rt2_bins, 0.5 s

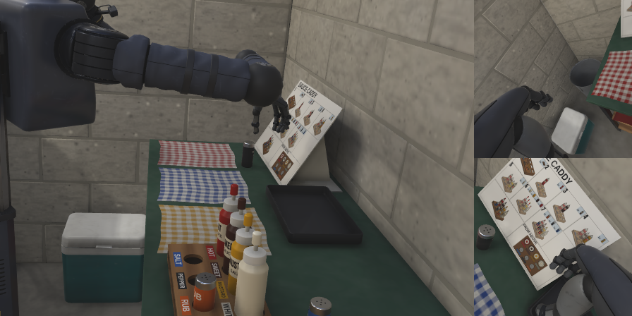R 636 -168 190, 0 -1 -100, 99 -11 0, 60, tips 15 9 125, 21 84 126, 4 84 125, -13 84 122, -28 87 109. L 430 376 302, 0 0 -100, -94 -34 0, 96, tips 15 12 123, 21 -106 124, 4 -106 125, -13 -107 122, -28 -104 102. Base. Camera -457 -1182 605, 66 68 -33, 74 -67 9

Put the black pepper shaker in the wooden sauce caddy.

0 170 208 109 129 129 154 96 128 128 128 128 128 128 128 128 128 128 128 128 128 128 128 128 128 128 128 128 128 0 128 128 128 128 128 128 128 128 128 128 128 128 128 128 128 128 128 128
